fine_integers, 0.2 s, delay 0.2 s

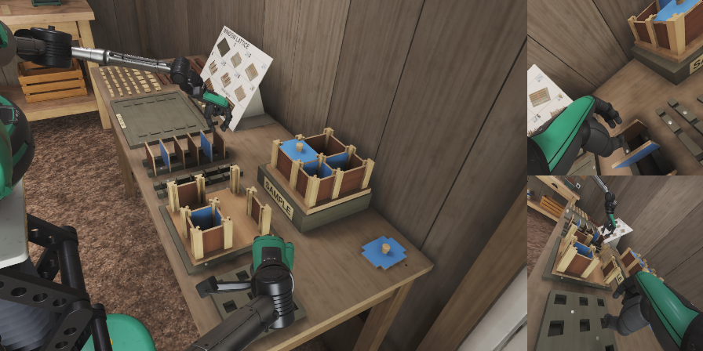R 442 -254 112, 18 30 -94, 46 82 35, 19, tips 15 23 125, 15 71 125, 6 43 74, -10 41 66, -21 39 59. L 586 302 109, 0 -1 -100, -100 6 0, 18, tips 15 -31 124, 24 -63 125, 6 -64 125, -10 -40 66, -22 -39 60. Base. Camera 190 -638 703, 42 67 -61, 87 -48 6
44193,-25372,11205,7675,28974,5127,1902,1495,2297,12452,1480,7057,12514,588,4341,7431,-1007,4066,6559,-2115,3949,5930,58585,30229,10871,21505,-22761,63,1767,1471,-3068,12405,2367,-6320,12524,595,-6350,12534,-978,-4016,6616,-2174,-3899,5970,0,0,0

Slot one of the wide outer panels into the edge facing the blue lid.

44181,-25370,11210,7673,28974,5130,1930,1506,2307,12453,1468,7065,12542,572,4356,7458,-1009,4065,6558,-2156,3951,5877,58929,30594,10178,21910,-22394,61,1777,1456,-3067,12400,2355,-6362,12525,592,-6337,12531,-979,-4019,6600,-2157,-3900,5976,-6,0,-1
